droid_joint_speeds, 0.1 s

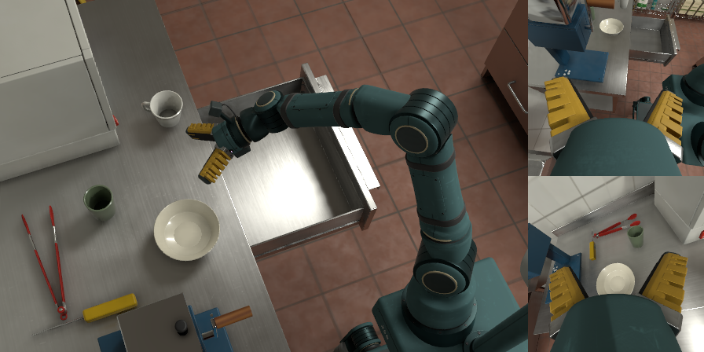R joints 41 6 -12 109 82 41 70, 474 -560 427, 90 1 -43, -9 -98 -20, 87. L joints -6 6 -1 118 47 57 67, 449 50 481, 8 -85 -52, -99 -3 -10, 87. Torso joints 103. Camera 607 106 1747, -17 -39 -90, -94 35 3

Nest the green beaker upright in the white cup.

[-0.29, 0.42, 0.19, -0.19, 0.97, -0.97, -0.71, 0.00, 0.00, -0.01, 0.00, 0.01, 0.00, 0.00, 0.00, 0.00, 0.000]
